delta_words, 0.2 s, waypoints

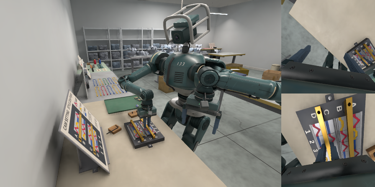R 37 524 740, 0 100 -1, -93 0 -36, 15. L 237 342 481, 0 100 0, -82 0 57, 110. Base. Camera 574, 0 38 92, 100 0 0

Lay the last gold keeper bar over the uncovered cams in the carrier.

R up 1 tipleft 1 open 6 L right 0 tipaway 0 B499500500
